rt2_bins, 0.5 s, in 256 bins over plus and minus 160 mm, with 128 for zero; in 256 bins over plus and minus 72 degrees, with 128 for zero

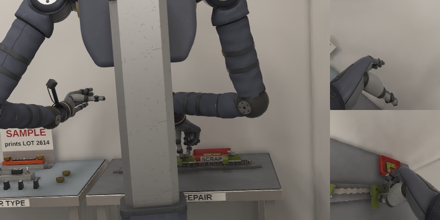R 414 -131 60, 0 0 -100, 80 -60 0, 18, tips 14 23 124, 15 69 125, 7 44 67, -10 41 59, -22 41 53. L 457 160 277, 39 -92 6, -91 -40 -11, 96, tips 15 12 123, 21 -106 124, 4 -106 125, -13 -107 122, -28 -104 102. Camera -1419 22 527, 98 -5 -17, -6 -100 -6

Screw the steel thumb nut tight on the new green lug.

0 127 129 128 128 128 234 204 128 128 128 128 130 128 127 128 131 128 128 132 128 127 132 128 128 128 128 128 128 0 128 128 128 128 128 128 128 128 128 128 128 128 128 128 128
